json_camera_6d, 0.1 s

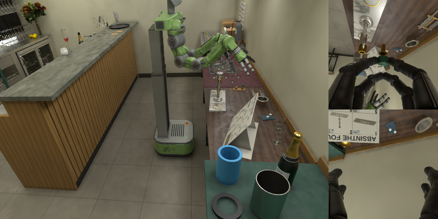R 607 -286 1475, 71 69 14, 36 -52 77, 126, tips 19 -87 139, 18 87 139, -18 87 138, -18 -87 138. L 550 -430 1923, 18 95 -26, 98 -16 9, 18, tips 18 16 146, 18 -18 146, -18 -5 146, -18 5 146. Base. Camera 1022, -7 -84 -53
{"right": {"position": [0.607, -0.286, 1.475], "rotation": [-0.607, 0.498, 0.619, 0.362, -0.521, 0.773], "gripper": 0.126, "thumb": [0.019, -0.087, 0.139], "index": [0.018, 0.087, 0.139], "middle": [-0.018, 0.087, 0.138], "ring": [-0.018, -0.087, 0.138]}, "left": {"position": [0.550, -0.430, 1.923], "rotation": [-0.042, 0.275, 0.961, 0.983, -0.158, 0.088], "gripper": 0.018, "thumb": [0.018, 0.016, 0.146], "index": [0.018, -0.018, 0.146], "middle": [-0.018, -0.005, 0.146], "ring": [-0.018, 0.005, 0.146]}, "base": [0.000, 0.000, 0.000]}

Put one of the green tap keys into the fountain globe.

{"right": {"position": [0.607, -0.286, 1.475], "rotation": [-0.607, 0.499, 0.619, 0.362, -0.520, 0.774], "gripper": 0.126, "thumb": [0.019, -0.088, 0.138], "index": [0.018, 0.087, 0.138], "middle": [-0.018, 0.087, 0.138], "ring": [-0.018, -0.087, 0.138]}, "left": {"position": [0.517, -0.430, 1.904], "rotation": [0.080, 0.263, 0.961, 0.996, -0.061, -0.066], "gripper": 0.003, "thumb": [0.018, 0.005, 0.142], "index": [0.018, -0.002, 0.140], "middle": [-0.018, 0.009, 0.138], "ring": [-0.018, -0.009, 0.138]}, "base": [0.000, 0.000, 0.000]}
